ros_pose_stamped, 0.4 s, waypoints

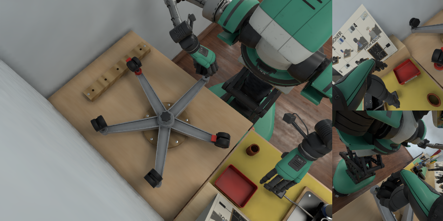R 304 -189 180, 4 1 -100, -46 89 -1, 41, tips 16 17 124, 21 74 126, 4 73 125, -12 73 121, -28 68 109. L 474 252 219, 0 0 -100, -100 0 0, 96, tips 15 12 123, 21 -106 124, 4 -106 125, -13 -107 122, -28 -104 102. Base. Camera 797 84 1038, -26 -27 -92, -69 73 -2
right_pose: {position: {x: 0.3044, y: -0.1893, z: 0.1804}, orientation: {x: -0.238, y: 0.971, z: 0.001, w: 0.019}}
right_gripper: {position: 0.0411}
right_thumb: {thumb_x: 0.0157, thumb_y: 0.0174, thumb_z: 0.1243}
right_index: {index_x: 0.0208, index_y: 0.0738, index_z: 0.1256}
right_middle: {middle_x: 0.0035, middle_y: 0.0733, middle_z: 0.1252}
right_ring: {ring_x: -0.0125, ring_y: 0.0728, ring_z: 0.1214}
right_little: {little_x: -0.0278, little_y: 0.0680, little_z: 0.1091}
left_pose: {position: {x: 0.4742, y: 0.2522, z: 0.2193}, orientation: {x: 0.707, y: -0.707, z: 0.000, w: 0.001}}
left_gripper: {position: 0.0960}
left_thumb: {thumb_x: 0.0151, thumb_y: 0.0120, thumb_z: 0.1231}
left_index: {index_x: 0.0211, index_y: -0.1057, index_z: 0.1242}
left_middle: {middle_x: 0.0040, middle_y: -0.1063, middle_z: 0.1253}
left_ring: {ring_x: -0.0125, ring_y: -0.1069, ring_z: 0.1216}
left_little: {little_x: -0.0281, little_y: -0.1044, little_z: 0.1022}
base: {forward: 0.0000, left: 0.0000, turn_left: 0.000}

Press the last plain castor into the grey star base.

right_pose: {position: {x: 0.3010, y: -0.1724, z: 0.1721}, orientation: {x: -0.257, y: 0.966, z: 0.006, w: 0.018}}
right_gripper: {position: 0.0267}
right_thumb: {thumb_x: 0.0178, thumb_y: 0.0675, thumb_z: 0.1023}
right_index: {index_x: 0.0202, index_y: 0.0448, index_z: 0.1156}
right_middle: {middle_x: 0.0044, middle_y: 0.0552, middle_z: 0.1192}
right_ring: {ring_x: -0.0125, ring_y: 0.0648, ring_z: 0.1198}
left_pose: {position: {x: 0.4739, y: 0.2522, z: 0.2196}, orientation: {x: 0.707, y: -0.707, z: 0.001, w: 0.001}}
